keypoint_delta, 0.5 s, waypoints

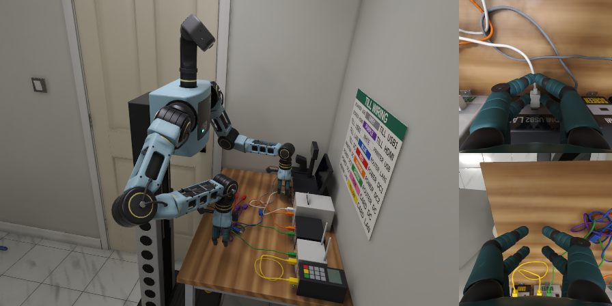R 14 700 795, 1 100 0, 17 0 99, 20, tips 19 -18 131, 19 18 131, -19 18 131, -19 -18 131. L 316 751 1227, 5 100 0, 16 -1 99, 0, tips 18 5 131, 19 -5 131, -19 -13 130, -19 13 130. Base. Camera 798, 2 41 91, 100 -6 0

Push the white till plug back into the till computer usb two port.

R500500500501500504499500495t500499500i500500500m500500500r500499500 L509500498t500471479i500540466m500540471r500461471 B500500500
